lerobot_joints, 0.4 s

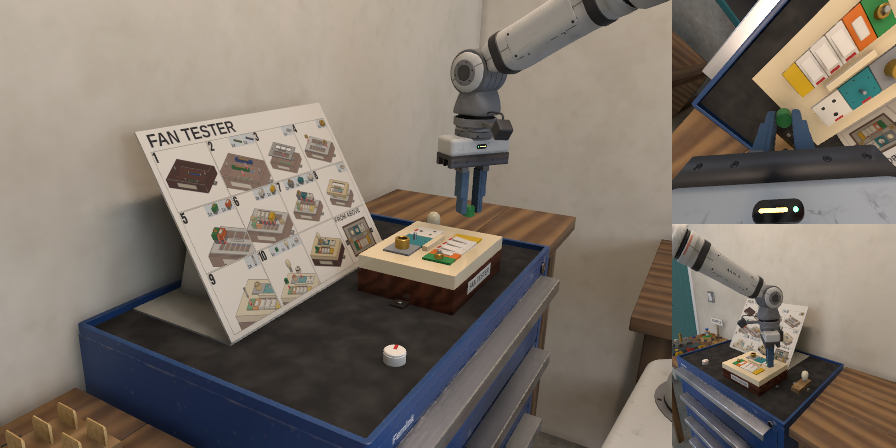R joints 12 7 112 -1 61 -160, 479 -90 108, 0 -1 -100, 52 85 -1, 19. Torso joints 476. Camera 48 828 389, 59 -75 -30, -79 -62 1
{"j1.pos": 11.9, "j2.pos": 7.2, "j3.pos": 112.1, "j4.pos": -0.5, "j5.pos": 60.6, "j6.pos": -160.2, "grip.pos": 17, "t1.pos": 476.4}

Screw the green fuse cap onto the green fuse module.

{"j1.pos": -4.0, "j2.pos": 3.1, "j3.pos": 116.7, "j4.pos": 0.3, "j5.pos": 60.6, "j6.pos": -165.7, "grip.pos": 10, "t1.pos": 476.4}
